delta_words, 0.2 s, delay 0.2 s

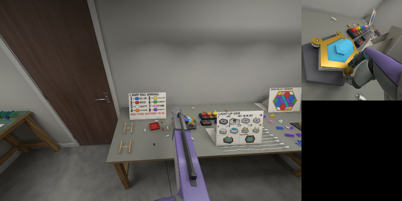R 319 766 692, 0 100 -1, 96 1 26, 27, tips 14 26 121, 24 67 123, 7 68 123, -8 29 66, -17 31 57. Base. Camera 1703, 0 57 82, 100 0 0

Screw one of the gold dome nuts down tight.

R left 1 up 1 tipaway 1 ccw 52 open 2t500499500i500502500m500501500r500501508l500500507 B500500500
